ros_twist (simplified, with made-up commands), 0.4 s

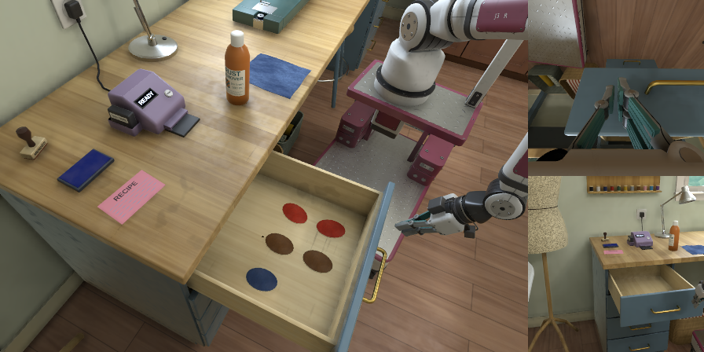R 591 203 109, 9 -49 -87, 98 18 0, 5. Camera 1197 125 856, -53 -33 -78, -58 81 5

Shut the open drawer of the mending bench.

twist: {linear: {x: 0.017, y: -0.083, z: -0.063}, angular: {x: 0.00, y: 0.00, z: 0.00}}
gripper: {position: 0.007}
